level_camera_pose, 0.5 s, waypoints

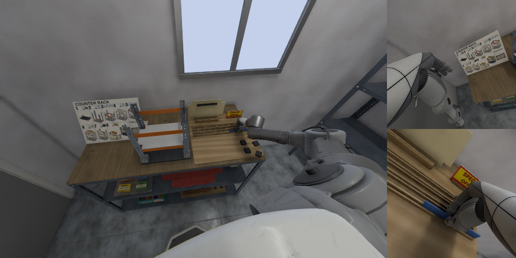R 348 737 678, -1 100 6, -13 -7 99, 0, tips 17 44 134, 24 58 135, 7 59 136, -12 59 132. L -593 167 194, 0 100 0, 39 0 -92, 104, tips 9 10 133, 25 -112 135, 7 -113 135, -11 -113 131. Base. Head -23 47. Camera 1601, 0 73 68, 100 0 0
R587684419499600506487493599000t500500500i500500500m500500500r500500500 L352542298500600500539500408104t500500500i500500500m500500500r500500500 B500500500 E500500

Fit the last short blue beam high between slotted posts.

R587675419499600507487493599000t502516494i499492497m500494497r500496498 L352542299500600500539500408104 E499500
